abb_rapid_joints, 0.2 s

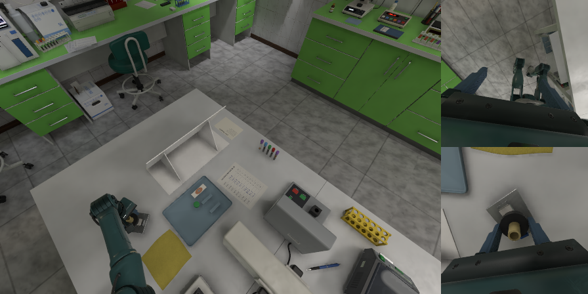R joints 116 61 -123 99 -80 78 156, 459 -347 56, 0 0 -100, -84 54 0, 55. L joints 138 56 -96 110 -51 111 -119, 326 243 313, 0 0 -100, 0 -100 0, 110. Torso joints 245. Base. Camera 257 -692 860, 55 -7 -84, -10 -99 1
T_ROB_R: MoveAbsJ [115.5,61.5,-122.7,99.3,-79.5,78.3,155.9], vmax, fine, tool0;
T_ROB_R: g_MoveTo 55.0;
T_ROB_L: MoveAbsJ [138.1,56.0,-95.8,110.5,-51.3,111.5,-119.3], vmax, fine, tool0;
T_ROB_L: g_MoveTo 110.0;
Set_torso [244.8];
Set_base [0.0,0.0,0.0];

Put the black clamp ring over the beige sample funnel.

T_ROB_R: MoveAbsJ [115.5,61.5,-122.7,99.4,-79.7,78.4,162.5], vmax, fine, tool0;
T_ROB_R: g_MoveTo 45.5;
Set_base [0.0,0.1,0.0];
